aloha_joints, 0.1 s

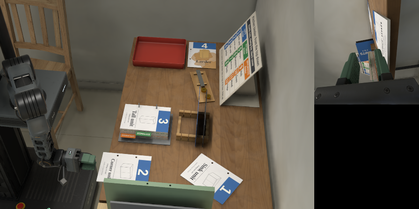R joints 59 67 123 -58 -93 -99, 391 -239 48, 100 -1 -4, -4 -1 -100, 32. Torso joints 519. Base. Camera 772 -1216 1464, -8 68 -73, 99 12 0
[1.028, 1.166, 2.155, -1.016, -1.624, -1.733, 0.34, 0.519, 0.000, 0.000, 0.000]

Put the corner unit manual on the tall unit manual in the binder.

[1.038, 1.204, 2.113, -1.058, -1.654, -1.725, 0.34, 0.519, 0.000, 0.000, 0.000]
